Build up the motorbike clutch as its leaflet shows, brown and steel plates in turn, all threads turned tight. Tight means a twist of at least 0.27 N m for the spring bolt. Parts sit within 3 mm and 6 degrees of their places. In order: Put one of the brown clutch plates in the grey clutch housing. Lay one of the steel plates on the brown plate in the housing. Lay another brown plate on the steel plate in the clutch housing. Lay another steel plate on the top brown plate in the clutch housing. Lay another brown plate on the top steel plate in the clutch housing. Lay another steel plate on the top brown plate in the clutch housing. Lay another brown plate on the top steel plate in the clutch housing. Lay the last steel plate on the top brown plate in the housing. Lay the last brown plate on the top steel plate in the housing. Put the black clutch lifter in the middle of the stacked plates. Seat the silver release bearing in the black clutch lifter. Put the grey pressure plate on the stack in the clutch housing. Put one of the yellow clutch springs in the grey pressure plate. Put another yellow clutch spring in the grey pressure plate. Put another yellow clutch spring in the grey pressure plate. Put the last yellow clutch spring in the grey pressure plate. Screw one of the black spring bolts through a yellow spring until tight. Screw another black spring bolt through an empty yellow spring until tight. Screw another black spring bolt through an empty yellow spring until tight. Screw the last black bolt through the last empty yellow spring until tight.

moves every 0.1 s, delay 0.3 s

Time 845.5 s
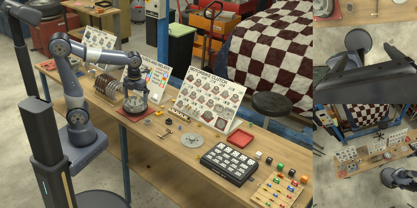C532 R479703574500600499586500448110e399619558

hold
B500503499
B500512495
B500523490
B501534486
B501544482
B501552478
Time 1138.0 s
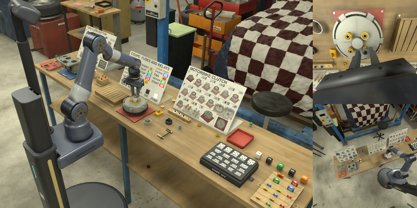C532 R472748658500600500412500548028e426637609

R499500500499449500500
R500500500500447500500
R500499499500447500500
R500499498500448500500
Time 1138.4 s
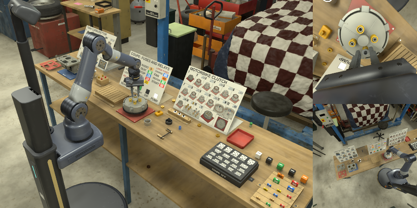C532 R472747658501600500401501489028e426637609

R500499499500447500500
R500499499500447500500
R499499499500448500500
R499500499500447500500
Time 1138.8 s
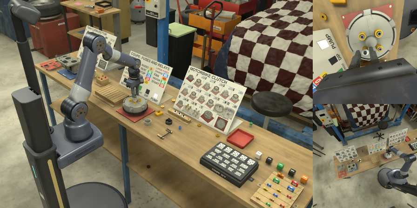C532 R472747658501600499439500421028e426637609

R500500499500448500500
R500499499500448500500
R500499500500448500500
R500499500500447499500
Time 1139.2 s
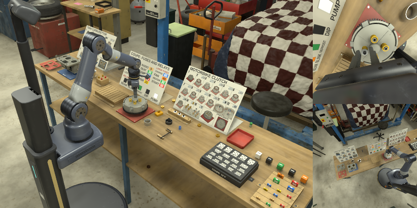C532 R472747658501600500525500403028e426636609

R500499499500448499500
R500499499499448500500
R500500499499448500500
R500500499500447500500
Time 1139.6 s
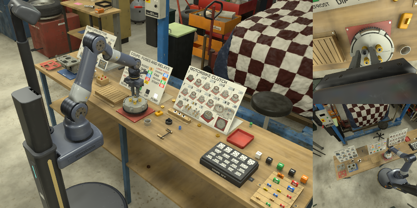C532 R472747658501600500587499451028e426637609

R499499499500448500500
R499499499500451500473
R500500499500469500500
R500500499500488500500
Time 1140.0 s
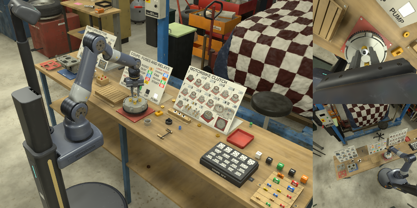C532 R472747658500600499596500528028e426637609

hold
hold
hold
hold
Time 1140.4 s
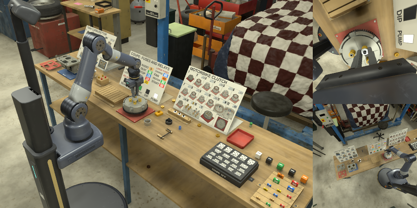C532 R472747658500600499572500570019e426637609

R501500499500522500500
R501500499500543500500
R501500499500549499500
R501500499500550499500
R501500499501551500500
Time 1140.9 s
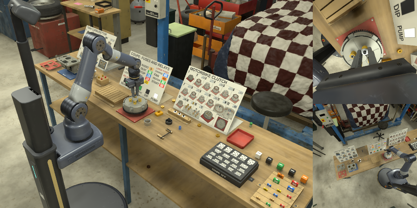C532 R472747658500600499586500552019e426637609

R501500499501552500500
R501500499500551500500
R501500499500551500500
R501500499500551500500
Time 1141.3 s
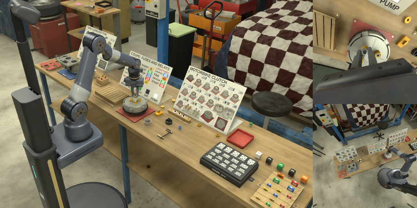C532 R472747658500600500599500488019e426637609

R501500499500551500500
R501500499500551500500
R501500499500550499500
R502500499500540499500
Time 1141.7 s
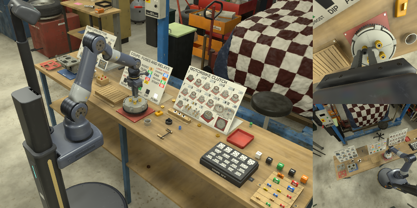C532 R472747658500600499555499416019e426637609

R502500499500531500500
R502500499500528500500
R502500499500526499500
R501500499501519499500
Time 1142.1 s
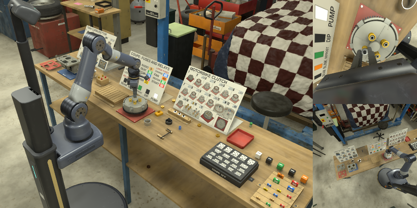C532 R472747658500600499492499400019e426637609

R500500499501513500500
R499500499500510500500
R499500500500509500500
R500500500500509500500
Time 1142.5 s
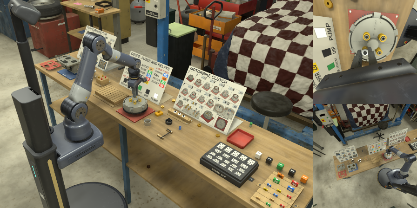C532 R472747658501600500460500408019e426637609

R500500500500510500500
R500500500500516500500
R500500500501522500500
R500500500501519500500
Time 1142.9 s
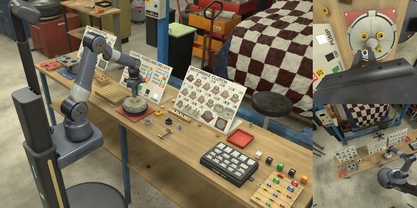C532 R472747658501600499448500415019e426637609

R500500499500493500500
hold
hold
hold
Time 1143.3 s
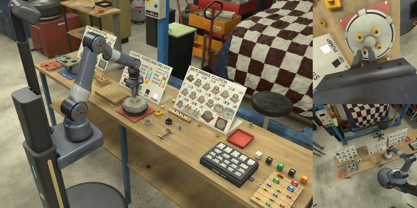C532 R472747658501600499431500428020e426637609

hold
R500499499500511500500
R500499499500523500500
R500499500500528500500
R500500500500528500500
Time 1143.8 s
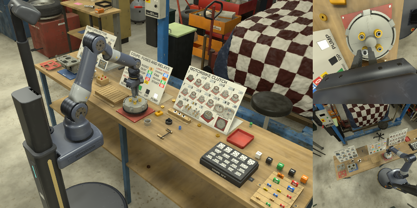C532 R472747658501600499438500421019e426637609

R500500500500528499500
R500499500500526499510
R501499499501516500508
R501499499501506500500
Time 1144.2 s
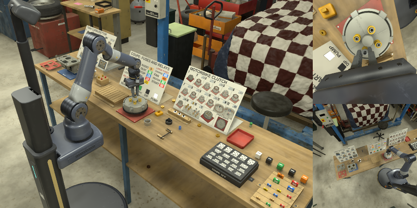C532 R472747658500600499414499449020e426637609

hold
hold
hold
R499488499500496500500
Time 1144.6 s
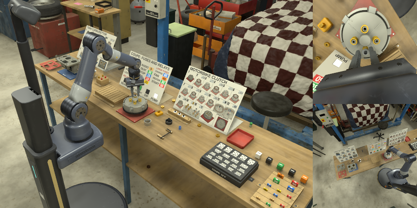C532 R472747658501600499404500472027e426637609

R500477499500491500496
R505480498500477500500
R512488496500464500500
R527494491500460500500
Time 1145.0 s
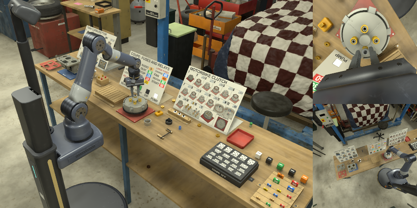C532 R472745658501600499405500470027e425636608

R543497487500462500500
R550499484500466500500
R550499484500469500500
R549500484500470500500
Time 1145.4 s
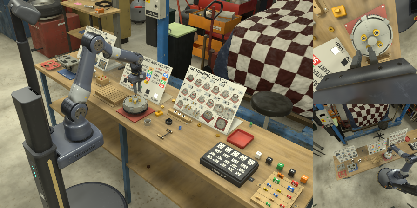C532 R478739656501600499428500431023e426635606

R550502484500470500500
R549505485500467499500
R548509486500464499500
R547515486500459499500
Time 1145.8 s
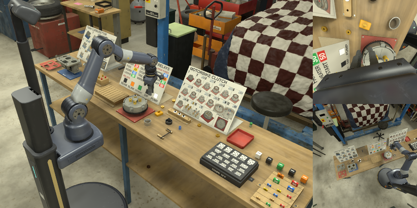C532 R500739650500600500469500405023e438641606

R543521486500457499500
R537527488500458499500
R531531490500463499500
R519530494500476499500
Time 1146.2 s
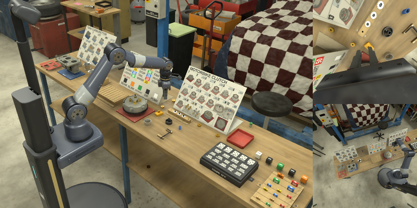C532 R522743643500600500524500403023e453652607

R508526497500488500500
R502515498
hold
hold
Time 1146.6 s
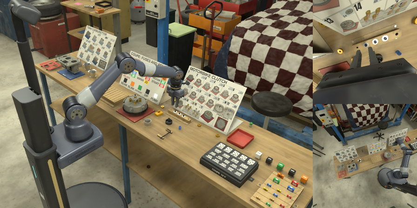C532 R536757639499600500570500428023e464665608

hold
hold
hold
R498499500
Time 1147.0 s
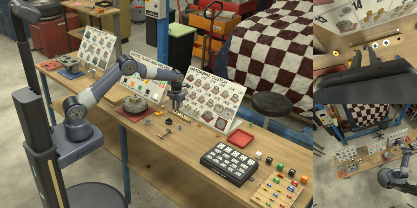C532 R536760639499600500572500431023e466667608

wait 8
R499508499500500499491
R499516499
R499513499
hold
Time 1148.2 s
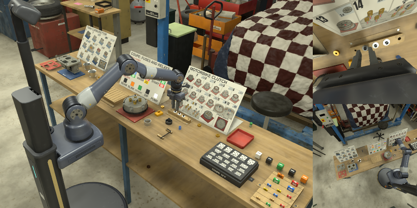C532 R536760639499600500572500431023e465667608

hold
hold
hold
hold
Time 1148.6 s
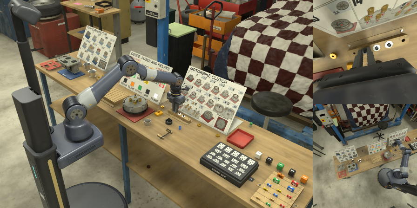C532 R536765639500600500572500431014e466668608

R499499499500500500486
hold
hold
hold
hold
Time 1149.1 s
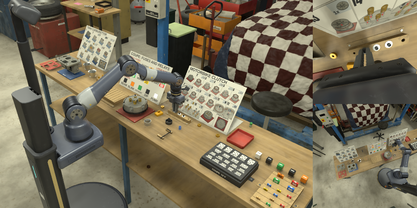C532 R536765639500600500572500431009e466668608

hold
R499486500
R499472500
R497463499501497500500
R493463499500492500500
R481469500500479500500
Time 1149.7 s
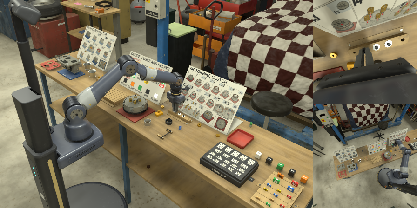C532 R536763639500600500572500431008e466667608

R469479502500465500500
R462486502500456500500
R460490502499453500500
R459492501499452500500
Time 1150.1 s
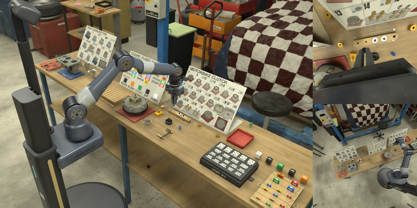C532 R532748639500600500582500443008e460658606

R459492502500451500500
R460492502500451500500
R460492502500452500500
R459492501500452500500
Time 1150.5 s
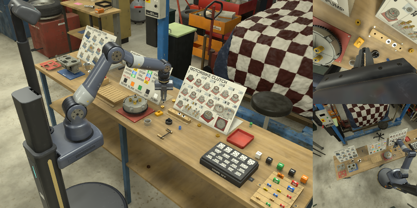C532 R515744640500600500599500510008e448647605

R460492501500451500500
R460492502500451500500
R460493502500452500500
R461493501500453500500
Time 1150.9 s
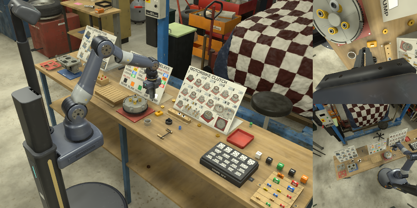C532 R497740641501600500566500575008e435638602

R464495501500457500500
R474503501500469500500
R485511500500481501500
R493509500500491501500
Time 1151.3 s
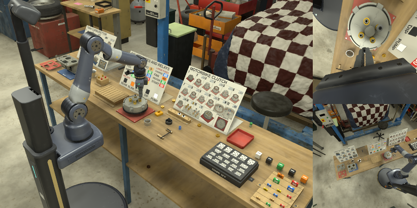C532 R480737642501600500498500600008e423632598

hold
hold
R500499499500500500500
hold
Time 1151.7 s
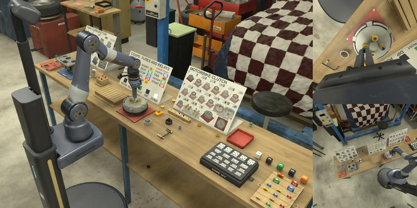C532 R472740643500600500465500594008e420631598

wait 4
R500500499
R500502499
R500504499
R500504500
R500504500
R500505499
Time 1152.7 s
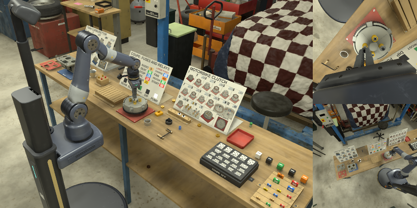C532 R472740643500600500465500594008e420631598

R500505499
R500504499
R500504499
R500504499
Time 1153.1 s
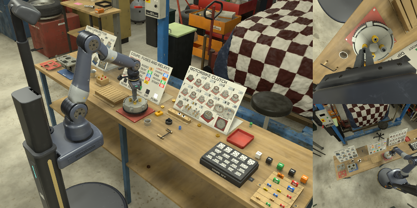C532 R472742643500600500465500594008e421631599

R500504499
R500504499
R500500499
hold
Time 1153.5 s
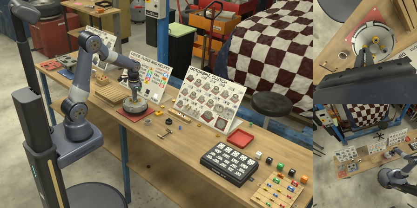C532 R472744643500600500465500594008e422632599

hold
hold
hold
hold
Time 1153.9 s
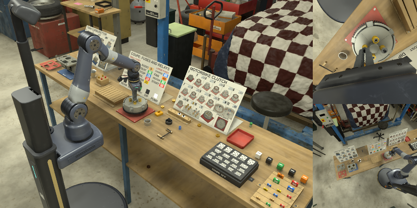C532 R472744643500600500465500594008e422632599

hold
R500502499
R500504499
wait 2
R500500499
R500495499
R500491499
R500488499
R500488499
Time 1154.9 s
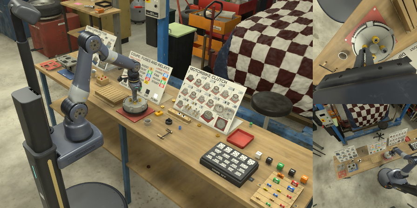C532 R472744643500600500465500594008e422632599

R499495498
hold
hold
hold
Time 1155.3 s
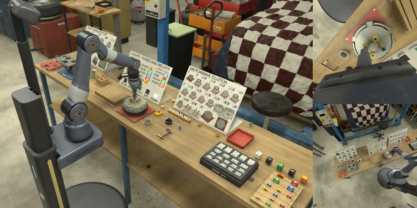C532 R472741643500600500465500594000e421631598

R500499499500500500528
R500498499
hold
hold
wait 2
